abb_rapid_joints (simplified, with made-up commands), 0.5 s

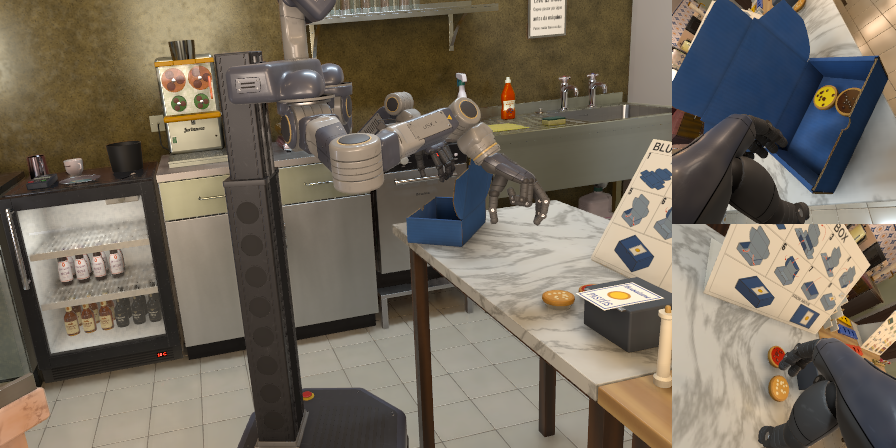R joints 61 83 -85 106 49 -83 54, 512 -301 973, -4 -17 -99, 98 -21 0, 70, tips 15 4 125, 24 89 126, 7 89 125, -9 41 66, -21 39 60. L joints 82 47 -70 132 66 -92 -20, 363 217 962, 13 11 -98, -64 77 0, 70, tips 15 -4 124, 21 -89 126, 4 -90 125, -13 -90 121, -27 -90 109. Torso joints 560. Base. Camera 309 -1526 1335, -13 95 -28, 99 11 -8
T_ROB_R: MoveAbsJ [61.0,82.9,-84.7,106.5,48.9,-83.5,53.6], v10, fine, tool0;
T_ROB_R: g_MoveTo 69.6;
T_ROB_R: Set_thumb [15.1,4.5,124.6];
T_ROB_R: Set_index [24.1,89.1,125.7];
T_ROB_R: Set_middle [6.8,89.1,125.2];
T_ROB_R: Set_ring [-9.5,40.6,66.2];
T_ROB_R: Set_little [-21.4,39.4,59.6];
T_ROB_L: MoveAbsJ [82.1,46.5,-70.1,131.9,66.3,-91.9,-20.4], v10, fine, tool0;
T_ROB_L: g_MoveTo 70.3;
T_ROB_L: Set_thumb [15.0,-4.2,124.2];
T_ROB_L: Set_index [20.7,-89.5,125.5];
T_ROB_L: Set_middle [3.7,-89.6,124.9];
T_ROB_L: Set_ring [-12.6,-89.9,121.5];
T_ROB_L: Set_little [-27.2,-89.7,108.7];
Set_torso [560.2];
Set_base [0.0,0.0,0.0];

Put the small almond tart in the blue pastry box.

T_ROB_R: MoveAbsJ [57.3,77.9,-90.3,81.9,41.3,-76.4,59.6], v300, fine, tool0;
T_ROB_R: g_MoveTo 70.1;
T_ROB_R: Set_thumb [15.1,4.5,124.5];
T_ROB_R: Set_index [24.1,89.3,125.7];
T_ROB_R: Set_middle [6.8,89.2,125.2];
T_ROB_R: Set_ring [-9.5,40.6,65.4];
T_ROB_R: Set_little [-21.3,39.4,59.7];
T_ROB_L: MoveAbsJ [81.7,47.1,-69.3,131.9,66.9,-92.2,-19.9], v10, fine, tool0;
T_ROB_L: g_MoveTo 70.5;
T_ROB_L: Set_thumb [15.2,-4.6,124.2];
T_ROB_L: Set_index [20.7,-88.8,125.6];
T_ROB_L: Set_middle [3.7,-89.8,124.9];
T_ROB_L: Set_ring [-12.6,-89.1,121.1];
T_ROB_L: Set_little [-27.3,-90.0,108.6];
Set_torso [557.3];
